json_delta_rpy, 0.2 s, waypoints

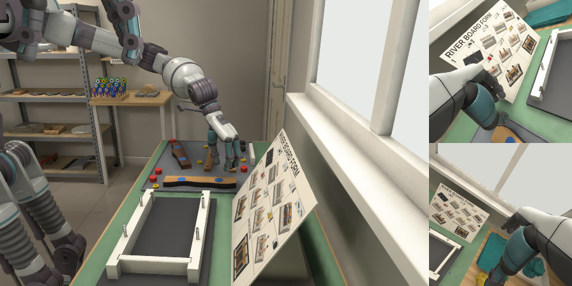R 498 -461 532, 0 0 -100, 100 0 0, 119, tips 21 -14 152, 30 130 154, 6 130 155. L 676 55 130, -1 -1 -100, -75 66 0, 33, tips 21 -31 153, 33 -85 155, 9 -85 154. Base. Camera 699 -873 561, -5 93 -36, 100 5 -1

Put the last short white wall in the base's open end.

{"right": {"position": {"x": 0.1, "y": -0.2, "z": 0.0}, "rotation": {"roll": -0.1, "pitch": 0.0, "yaw": 0.0}, "thumb": {"thumb_x": 0.0, "thumb_y": 0.1, "thumb_z": 0.0}}, "left": {"position": {"x": 21.4, "y": 52.2, "z": -6.7}, "rotation": {"roll": 0.3, "pitch": -0.5, "yaw": 6.7}, "thumb": {"thumb_x": 0.1, "thumb_y": -0.3, "thumb_z": 0.0}, "index": {"index_x": 0.0, "index_y": 0.4, "index_z": 0.0}, "middle": {"middle_x": 0.0, "middle_y": 0.4, "middle_z": 0.0}}, "base": {"forward": -0.1, "left": 0.1, "turn_left": 0.0}}
